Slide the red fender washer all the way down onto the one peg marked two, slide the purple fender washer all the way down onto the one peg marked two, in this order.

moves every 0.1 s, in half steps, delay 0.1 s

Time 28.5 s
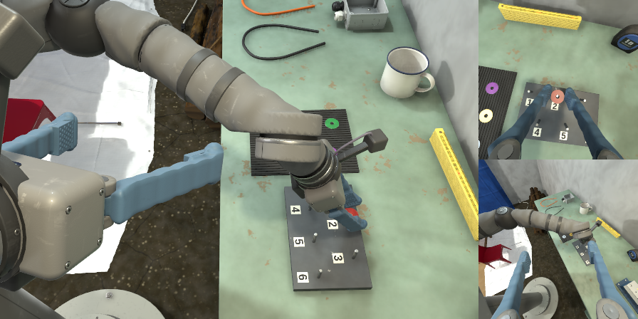C554 R478573305526563574595497469124e481593204 L547662333550587501502500400029e444590374

L500506500
L500508500
L500508500
L500506500
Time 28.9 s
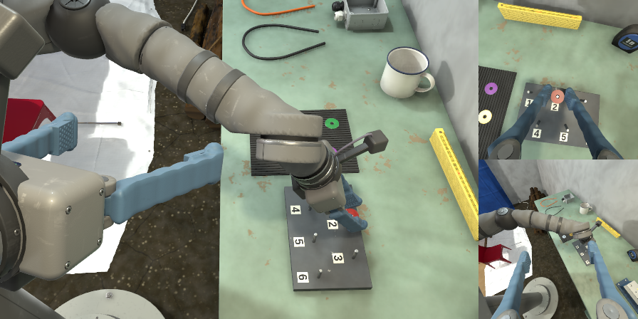C554 R478573305526563574595497469124e481593204 L547663333550586501502500400029e444591374

hold
hold
hold
L500508500
L500514500
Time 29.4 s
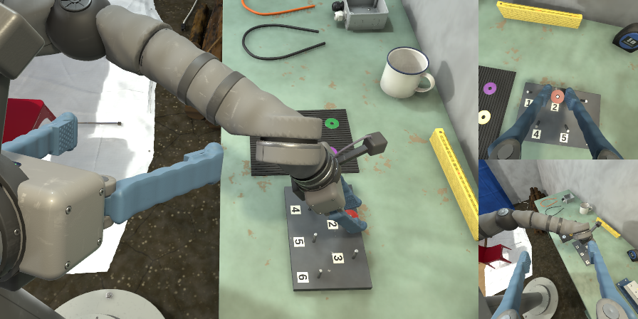C554 R478573305526563574595497469124e481593204 L547664333550586501502500400029e444591373

L500522500
L500524502
L500524502
L500518500
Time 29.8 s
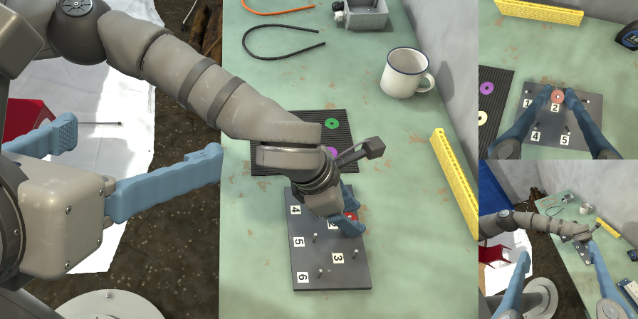C554 R478573305526563574595497469124e481593204 L547667333550587501502500400029e444593373

L500510500
hold
hold
L500502500500500500510
L500502500500500500509
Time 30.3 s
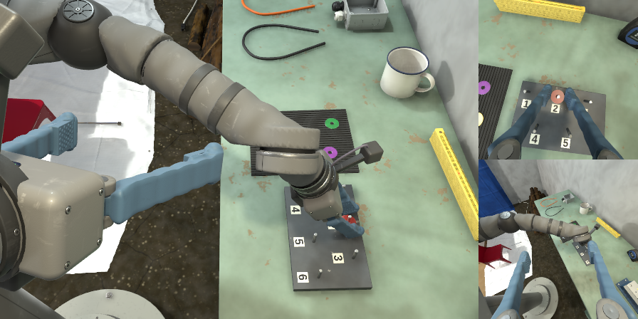C554 R478573305526563574595497469124e481593204 L547669333550586501502500400029e444594372

hold
hold
hold
hold
hold
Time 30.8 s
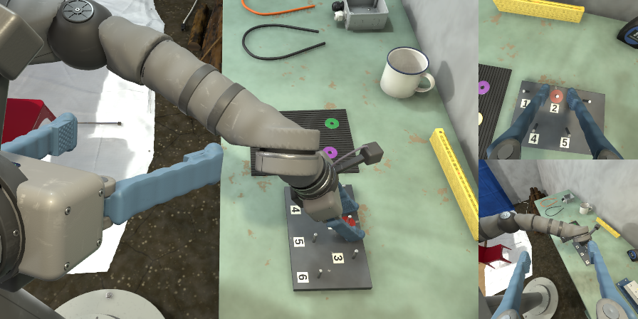C554 R478573305526563574595497469124e481593204 L547669332550586501502500400038e444594372

hold
hold
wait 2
L502490502
L502474502
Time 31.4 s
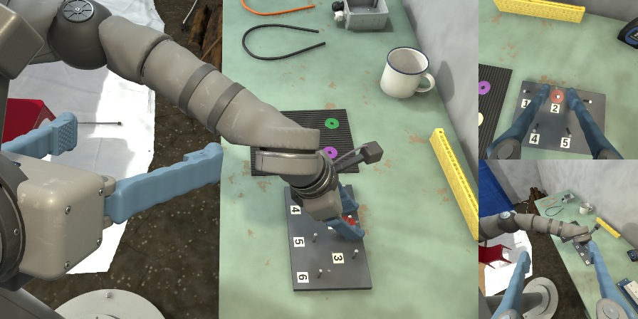C554 R478573305526563574595497469124e481593204 L547669333550586501502500400038e444594372

L502450500
L499432504500502500487
L494428527500504500500
L491434555500510500462
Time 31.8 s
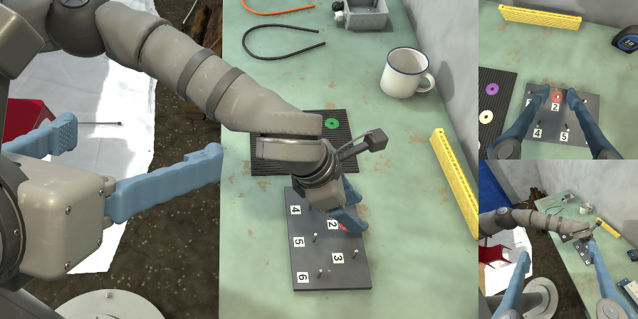C554 R478573305526563574595497469124e481593204 L547660333550586501501500400038e444590374

L486452587500518500500
L483470603500524500500
L481486614498528498500
L480498616498532498500
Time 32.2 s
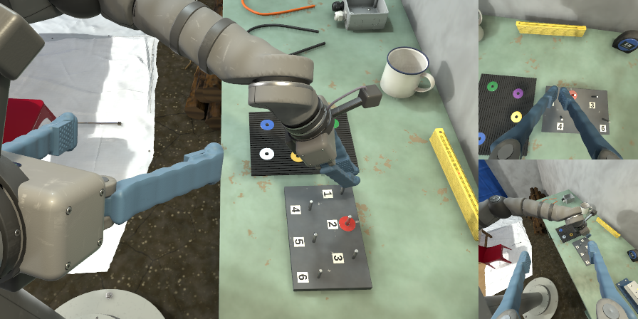C554 R478573305526562574595497469124e481593204 L545652350551586495489500401000e440584394

L480512616498532498500
L481526612498532498500
L481544602498532498500
L484558591498528498500
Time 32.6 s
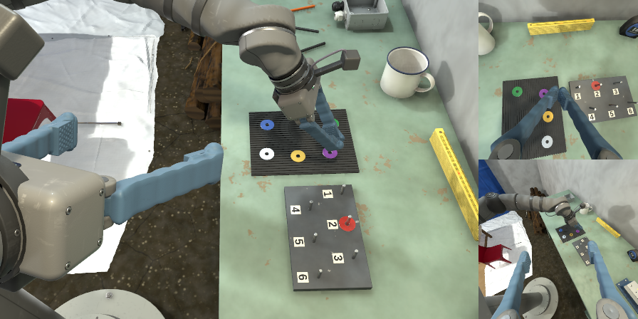C554 R478573305526562574595497469124e481593204 L542656369550585484470500405000e432588410

L489564563500520498500
L494558538
L497544516500504500500
L499532506
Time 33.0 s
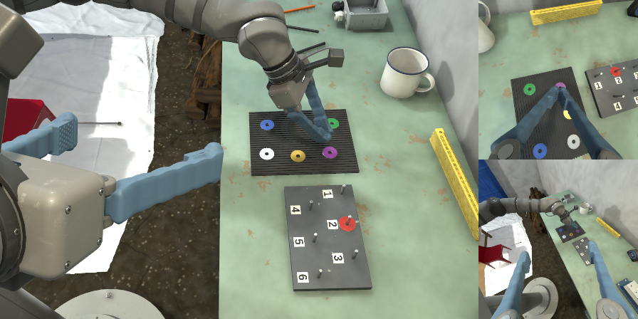C554 R478573305526562574595497469124e481593204 L540665377549585480462500408000e429594413

L500520502
hold
L500504500
L500502500
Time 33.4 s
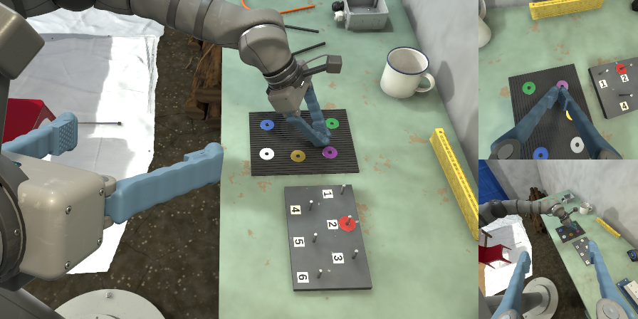C554 R478573305526563574595497469124e481593204 L540668378549585479462500408000e429596412

L500502500
hold
hold
L509508498
L516514493
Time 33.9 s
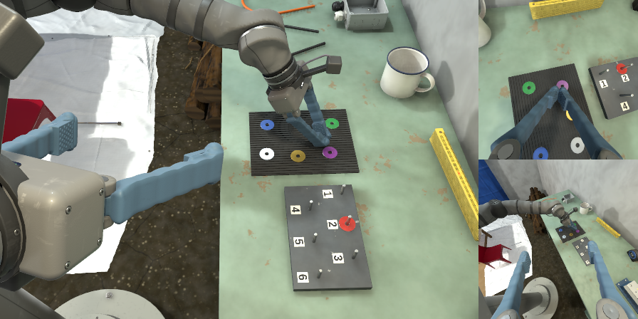C554 R478573305526563574595497469124e481593204 L540669378549585480462500408000e429596412

L514520493
L507520493
L507514493
L513508488
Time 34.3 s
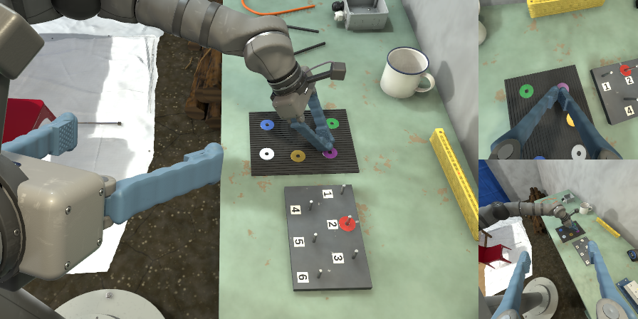C554 R478573305526563574595497469124e481593204 L542671377549585480462500408000e431598409

L518508481
L521508476
L522508474
L522508474
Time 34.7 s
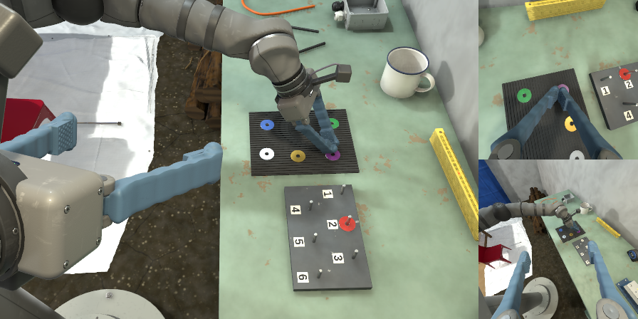C554 R477573305526563574595497469124e481593204 L545671375549585480462500408000e432598406

L516508481
hold
hold
L503508495
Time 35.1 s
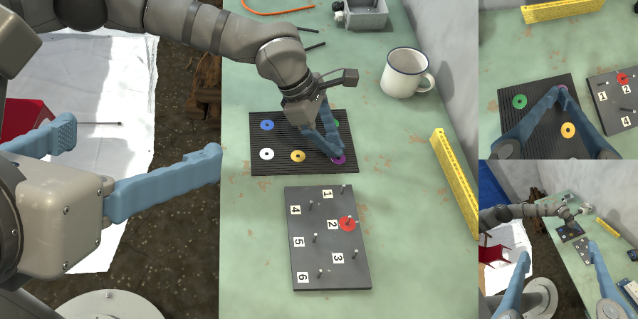C554 R477573305526563574595497469124e481593204 L547671372549585480462500408000e435599401

hold
hold
L498500502499488496500
L492496509497476493500
L492500509497478493500
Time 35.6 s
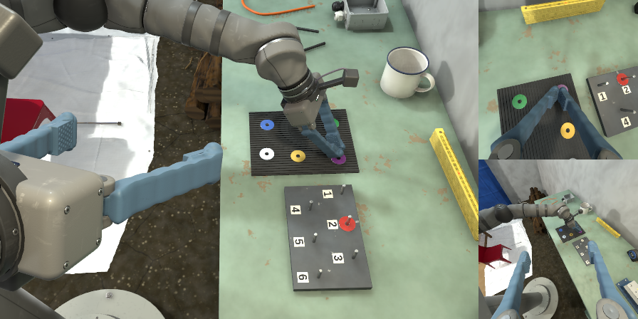C554 R478573305526563574595497469124e481593204 L547671372549585480463500407000e434599402

L497506505
L507508495
L513508488
L520508482
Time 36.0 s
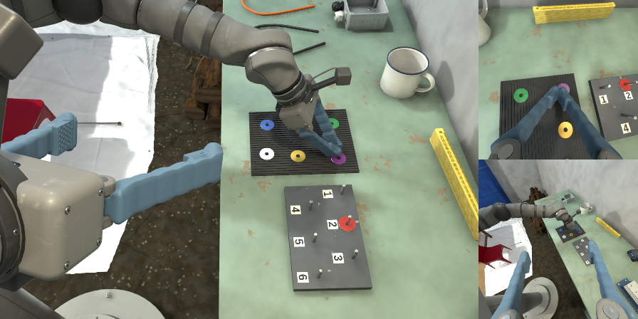C554 R477573305526563574595497470124e481593204 L546671373554583485473500404000e433598405

L523508478
L523508476
L521508478
L516508481
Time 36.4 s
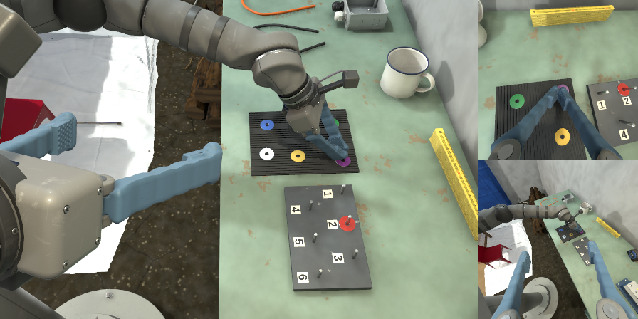C554 R477573305526563574595497469124e481593204 L549671371553583484472500404000e435599401

hold
hold
hold
hold
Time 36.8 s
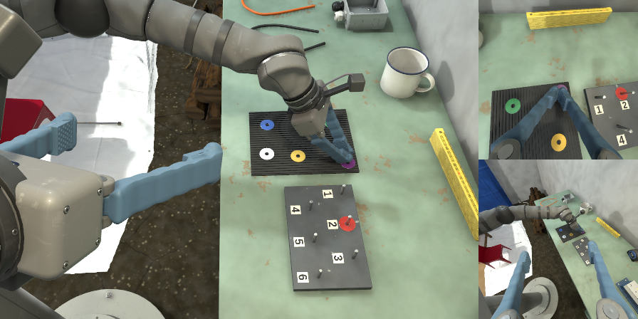C554 R477573305526563574595497469124e481593204 L551671369553583484472500404000e436599397

L496500507498492491500
L492496519497488485500
L492500519497488487500
L498506512498494491500
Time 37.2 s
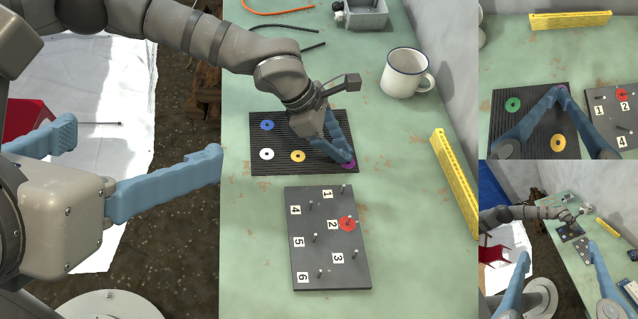C554 R478573305526562574595497469124e481593204 L550671370557581486475500403000e435599401

L505508495
L511508488
L518508481
L521508476
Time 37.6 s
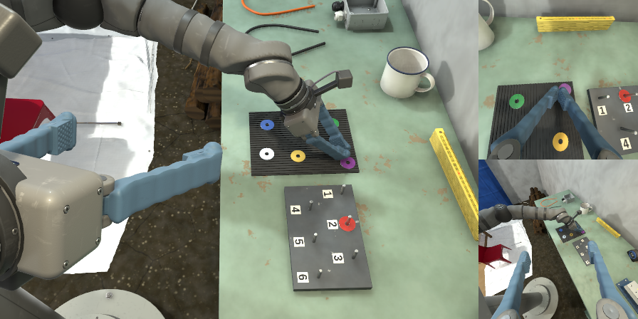C554 R477573305526563574595497470124e481593204 L550671371560579487478500402000e433600404

L502502500500500500500
hold
hold
hold
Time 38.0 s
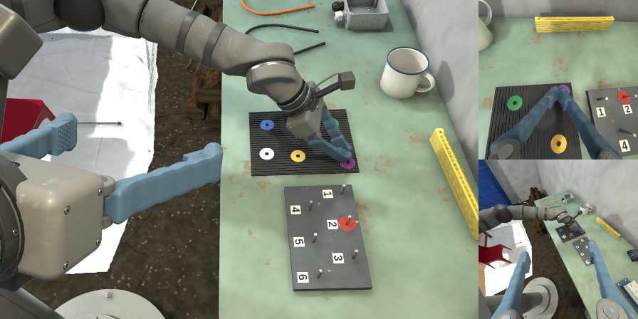C554 R478573305526563574595497469124e481593204 L551671371560579487478500402000e434600403

hold
L499498504500496500500
L498496508500494500500
L498500508500494500500
L500504502
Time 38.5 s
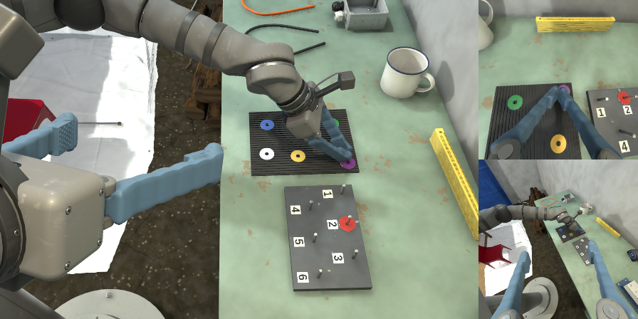C554 R478573305526563574595497469124e481593204 L550671371560579488480500402000e434599403

L508508491
L516506483
L521506476
L524506474
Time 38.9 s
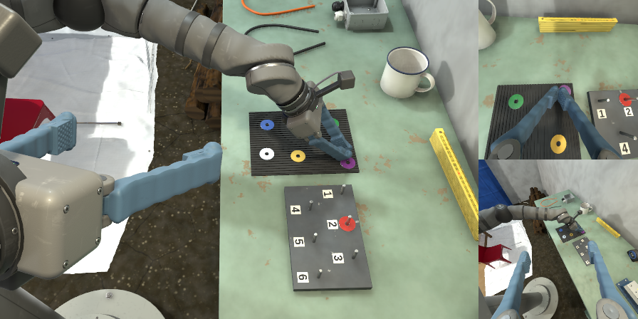C554 R477573305526563574595497469124e481593204 L551671370560579489481500402000e435600400

L519506477
L513506484
hold
hold
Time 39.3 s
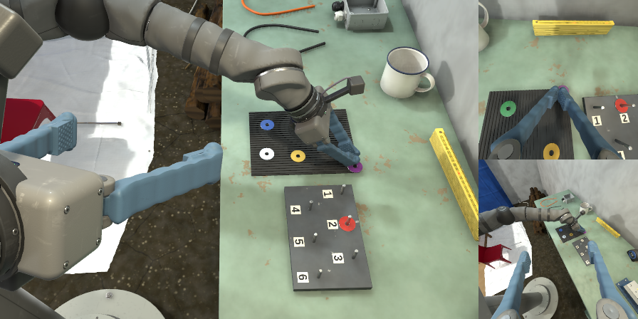C554 R477573305526563574595497469124e481593204 L554671368560579489481500402000e436600396

hold
hold
L502496500
L502488500498502498538
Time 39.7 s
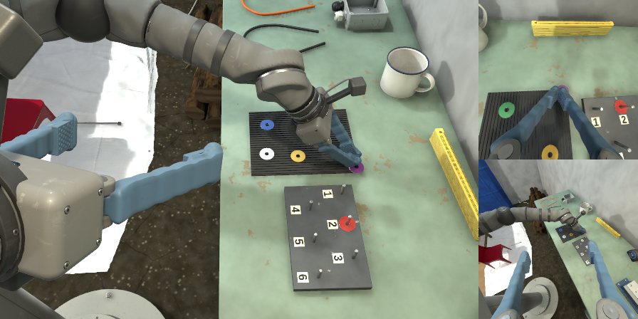C554 R478573305526563574595497469124e481593204 L554671367560579489481500402000e437600396

L505486497497512495500
L508488491496524491500
L513494488495534487500
L513496486495538485500
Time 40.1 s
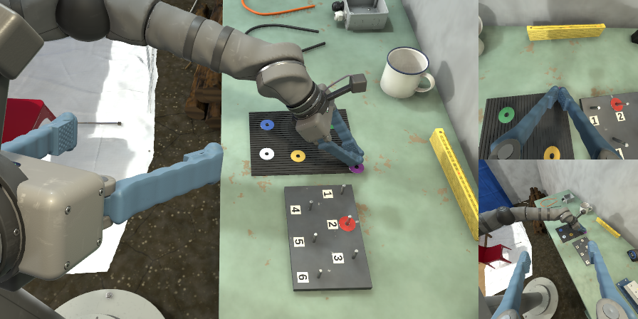C554 R478573305526563574595497469124e481593204 L556669366562576480470499405015e436602397

L515496487495540485500
L513496486495536485500
L508498489496526489500
L504500493
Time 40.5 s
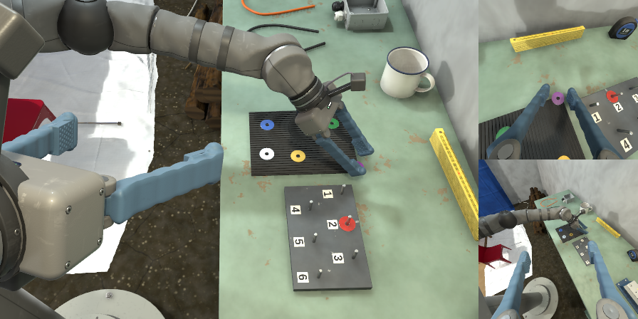C554 R478573305526563574595497469124e481593204 L558668364562571466452499412038e436605395

hold
hold
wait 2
L500508500
L500514500
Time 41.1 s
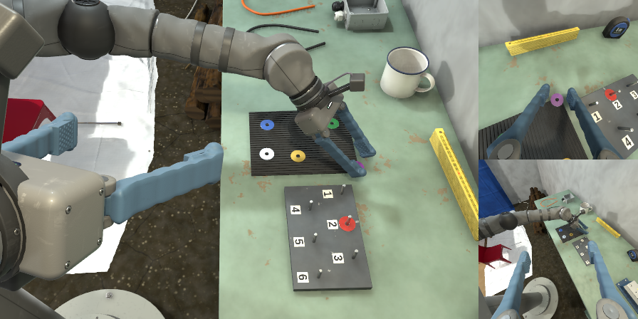C554 R478573305526563574595497469124e481593204 L558668363562570463449500414038e436606393

L500518498
L500518498
L500512498
hold
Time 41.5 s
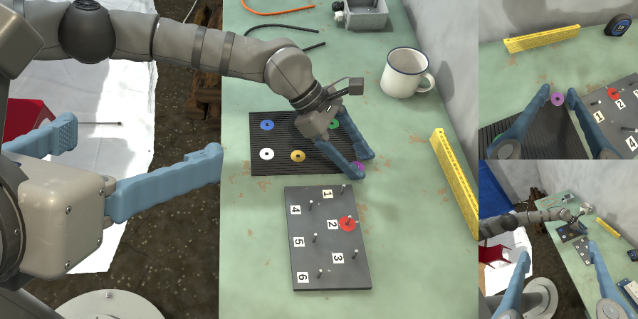C554 R478573305526563574595497469124e481593204 L558671363562570463449500414038e436608391

hold
L500506500500500500490
L500506500500500500490
L500506500500500500490
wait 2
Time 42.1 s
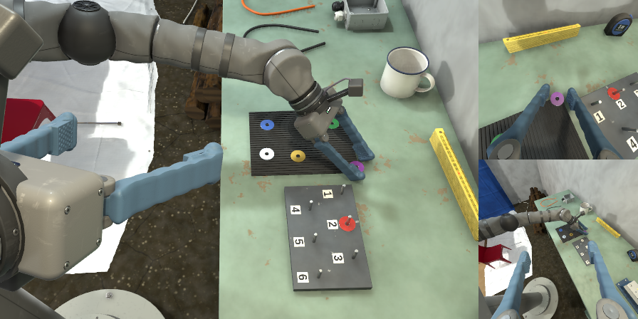C554 R477573305526563574595497469124e481593204 L558671363562570464449500414029e436608391

L500504500
L500504500500500500493
hold
hold
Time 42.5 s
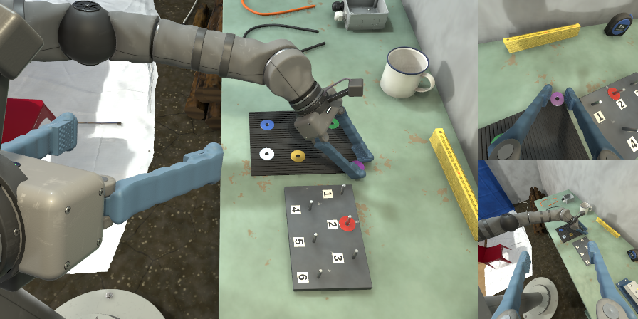C554 R478573305526563574595497469124e481593204 L558671363562569463449500414028e436608391

hold
L500488500
L500468498
L498436491
L492416478
L485414456500498500500
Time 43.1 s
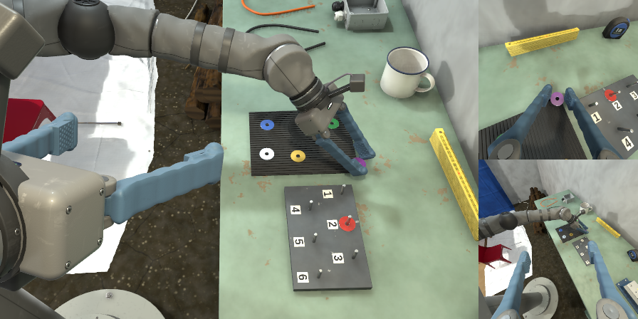C554 R478573305526563574595497469124e481593204 L558665362562569464449500414028e435604397

L476424430
L470448406
L466472395498498500500
L465498391
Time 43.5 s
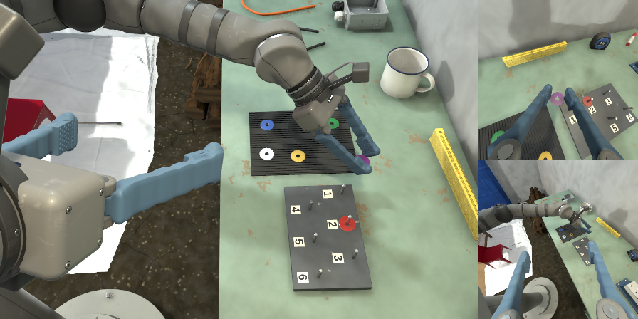C554 R478573305526563574595497470124e481593204 L554653350563569465450501413028e435596401

L466516395
L472530417
L481538445
L489538473
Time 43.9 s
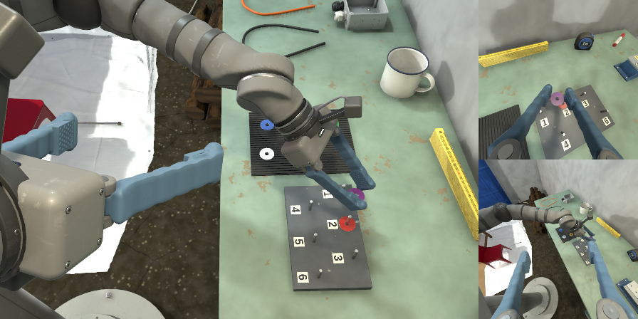C554 R478573305526563574595497469124e481593204 L548656334563569465451500413028e436597398

L497532487
L499520496
L500512500
hold
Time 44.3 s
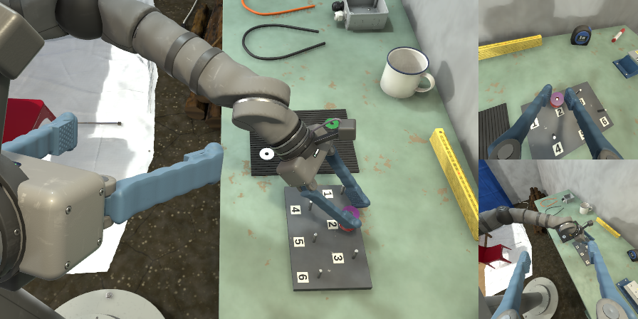C554 R478573305526563574595497469124e481593204 L548661331563569464451500413028e436600397

hold
hold
hold
L502502500
L502504500
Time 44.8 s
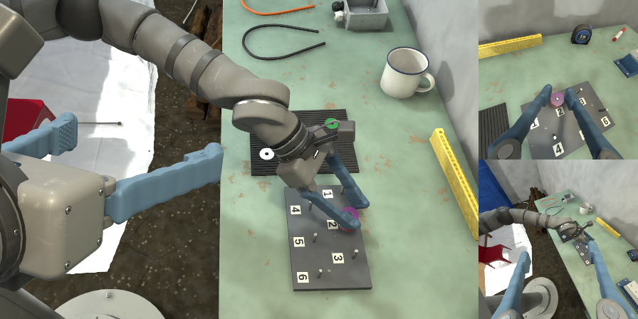C554 R478573305526563574595497469124e481593204 L548661332563569464451500413028e436600397

L502506500
L500506500
L500508500
L500508500
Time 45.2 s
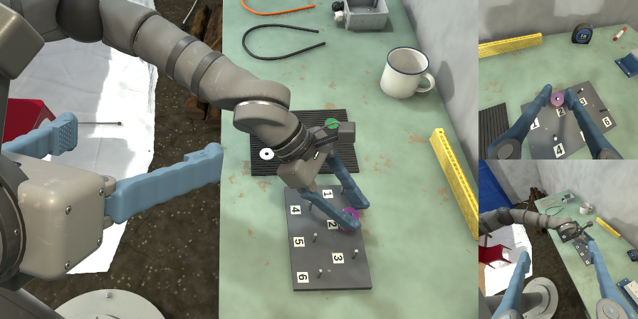C554 R478573305526563574595497469124e481593204 L548662332563569464451500413028e436601397

L500508500502498500500
hold
hold
L500500500500500500500
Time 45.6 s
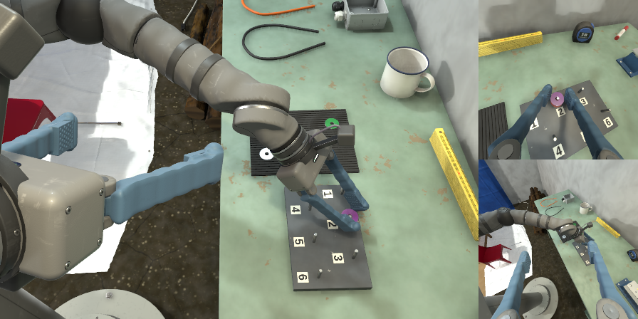C554 R478573305526563574595497469124e481593204 L548663331563569465452500412028e436601396

hold
hold
L500508500
L500514500
L500522500
